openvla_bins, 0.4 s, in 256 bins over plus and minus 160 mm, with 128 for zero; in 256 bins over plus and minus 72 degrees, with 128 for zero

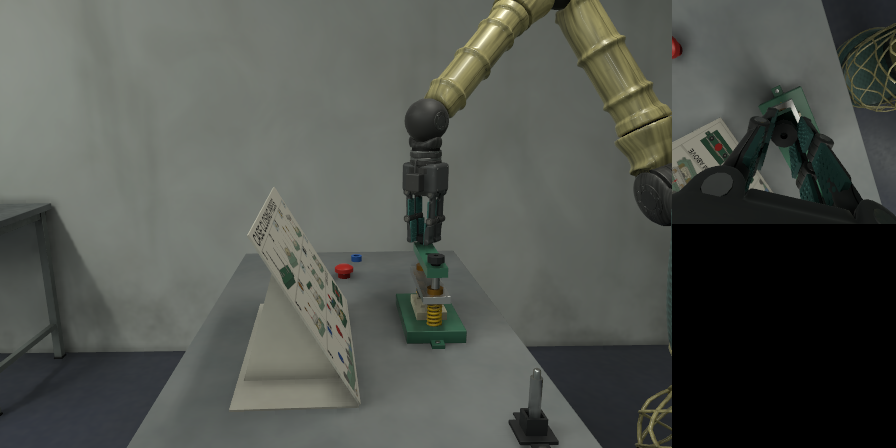R 184 19 1116, 2 97 22, 75 14 -65, 27. Camera 439, -2 -97 -22

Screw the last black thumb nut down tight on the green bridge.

128 128 128 127 132 129 96
